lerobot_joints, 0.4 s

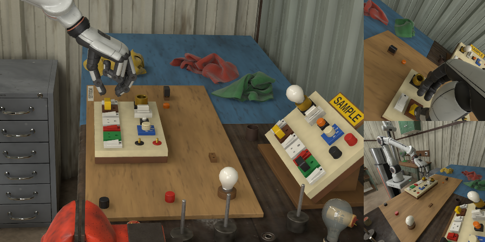R joints -2 -18 132 -29 34 23, 521 -5 119, 3 0 -100, 96 -27 3, 24, tips 21 45 176, 34 89 178, 9 90 177, -14 61 81, -31 59 73. Torso joints 329. Base. Camera 55 -1556 755, 37 83 -41, 92 -38 6
{"j1.pos": -1.6, "j2.pos": -17.8, "j3.pos": 132.1, "j4.pos": -29.3, "j5.pos": 34.5, "j6.pos": 23.1, "grip.pos": 17, "thumb_x.pos": 20.9, "thumb_y.pos": 44.6, "thumb_z.pos": 176.3, "index_x.pos": 33.9, "index_y.pos": 89.4, "index_z.pos": 177.7, "middle_x.pos": 9.1, "middle_y.pos": 90.0, "middle_z.pos": 177.2, "ring_x.pos": -14.0, "ring_y.pos": 60.5, "ring_z.pos": 80.7, "little_x.pos": -31.5, "little_y.pos": 59.0, "little_z.pos": 73.2, "t1.pos": 329.4, "forward.pos": 0.0, "left.pos": 0.0, "turn_left.pos": 0.0}

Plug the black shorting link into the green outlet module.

{"j1.pos": -7.3, "j2.pos": -5.6, "j3.pos": 118.4, "j4.pos": -34.5, "j5.pos": 39.1, "j6.pos": 28.7, "grip.pos": 23, "thumb_x.pos": 21.0, "thumb_y.pos": 40.2, "thumb_z.pos": 176.3, "index_x.pos": 33.9, "index_y.pos": 93.4, "index_z.pos": 178.2, "middle_x.pos": 9.1, "middle_y.pos": 92.4, "middle_z.pos": 177.4, "ring_x.pos": -14.4, "ring_y.pos": 58.6, "ring_z.pos": 91.0, "little_x.pos": -30.1, "little_y.pos": 55.8, "little_z.pos": 83.2, "t1.pos": 329.4, "forward.pos": 0.1, "left.pos": -0.2, "turn_left.pos": 0.0}
